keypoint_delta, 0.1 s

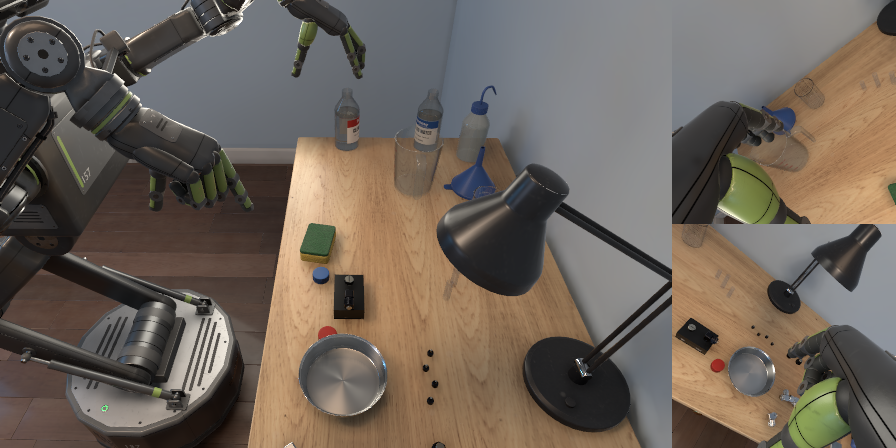R -176 361 429, 0 100 0, 100 0 -2, 72, tips 15 -12 123, 16 105 124, 6 44 75, -10 40 66, -21 39 62. L -19 348 796, 0 100 0, -100 0 2, 96, tips 15 12 123, 21 -106 124, 4 -102 125, -12 -105 122, -28 -104 102. Camera 728, -1 68 73, 100 1 0

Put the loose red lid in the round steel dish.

R500500500505500500496500500t500500500i500500500m500499500r500500500l500500498 L500500500521500500479500500i495500500m501556462r502564467l506554496
